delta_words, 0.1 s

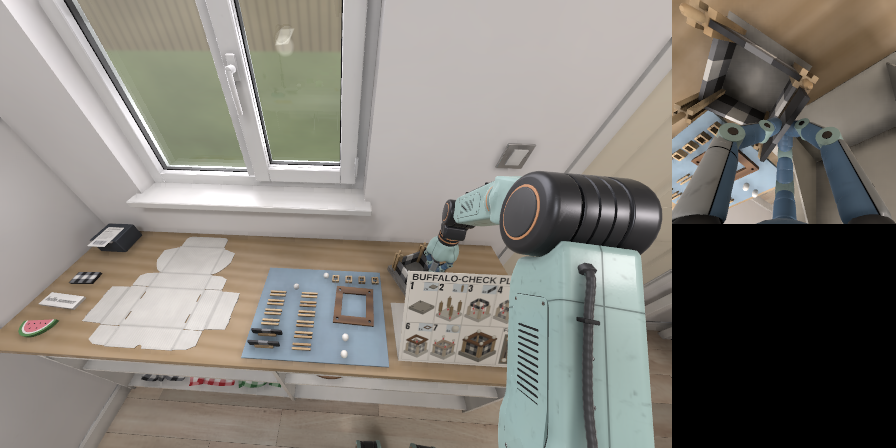R 338 648 457, 1 100 -1, 37 -2 -93, 0, tips 0 -11 145, 4 5 144, -5 5 144. Base. Camera 790, 0 69 73, 100 0 0

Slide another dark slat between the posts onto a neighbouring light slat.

R down 11 away 1 tipaway 0 open 48t500534473i464477456m536477458 B500500500
